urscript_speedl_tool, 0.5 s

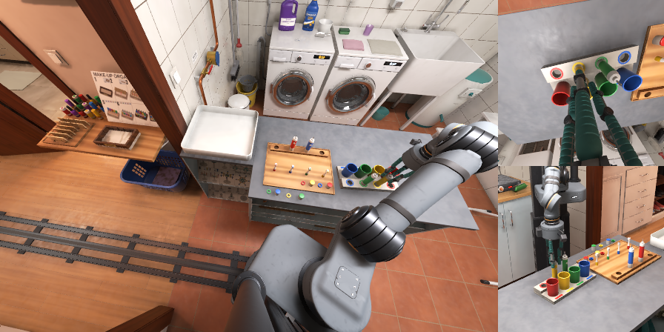R 673 715 352, 0 100 1, -90 0 -43, 32. Base. Camera 839, 0 87 50, 100 0 0

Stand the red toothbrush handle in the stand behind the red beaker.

speedl(in_tool([-0.068, 0.051, -0.127, 0.01, 0.01, -0.21]), a=5)
rq_move(193)
set_base([0.000, 0.000, 0.000])
